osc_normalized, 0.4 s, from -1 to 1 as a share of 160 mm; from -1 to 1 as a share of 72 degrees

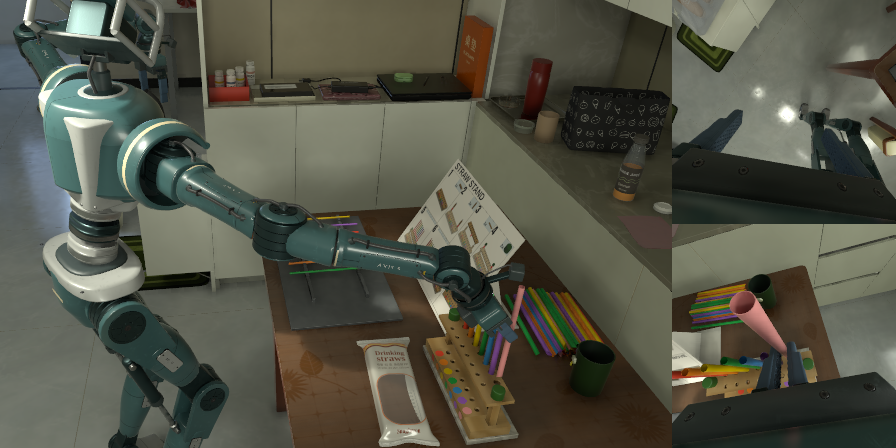R 400 -828 996, 56 -32 -77, -50 -87 1, 10. L 353 441 1096, 0 0 -100, 0 -100 0, 110. Base. Camera -463 -1267 1766, 58 63 -52, 75 -66 4

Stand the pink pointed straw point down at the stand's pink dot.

[-0.012, 0.004, -0.036, 0.000, 0.000, 0.000, 0.86, 0.000, 0.000, 0.000, 0.000, 0.000, 0.000, -1.00, 0.000, 0.000, 0.000]
